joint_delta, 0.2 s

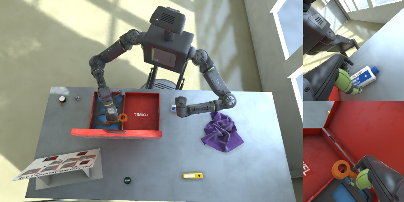R joints 51 44 -46 102 62 -69 6, 534 -163 931, 4 4 -100, 79 62 6, 7, tips 15 32 124, 15 63 125, 7 45 63, -10 42 56, -22 42 51. L joints 61 54 -71 117 111 -104 -102, 274 215 898, -3 0 -100, 98 21 -3, 50, tips 15 -2 124, 15 -91 126, 6 -44 74, -10 -41 66, -22 -39 59. Torso joints 414. Base. Camera 877 191 2278, -38 -12 -92, -35 94 2

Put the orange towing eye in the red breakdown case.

R499489505444415510590493t503523491i504478491m500500500r500502499l501499500 L500500500501500500500499t500500500i500500500m500500499r500500500l500500500 B500500500
